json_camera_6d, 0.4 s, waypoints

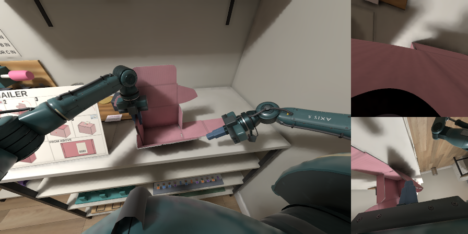R 140 79 475, -81 44 39, 0 67 -74, 0. L -168 21 529, 0 76 66, 98 -13 15, 9. Base. Head -15 41. Camera 1290, 0 -75 -66
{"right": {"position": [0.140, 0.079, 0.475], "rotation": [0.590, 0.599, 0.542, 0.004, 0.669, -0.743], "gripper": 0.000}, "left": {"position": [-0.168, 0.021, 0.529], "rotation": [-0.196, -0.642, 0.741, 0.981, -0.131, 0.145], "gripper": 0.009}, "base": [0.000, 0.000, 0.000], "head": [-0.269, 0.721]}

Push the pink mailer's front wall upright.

{"right": {"position": [0.086, 0.111, 0.428], "rotation": [0.686, 0.544, 0.482, 0.000, 0.663, -0.748], "gripper": 0.000}, "left": {"position": [-0.168, 0.022, 0.530], "rotation": [-0.194, -0.642, 0.741, 0.981, -0.130, 0.145], "gripper": 0.000}, "base": [0.000, 0.000, 0.000], "head": [-0.268, 0.721]}
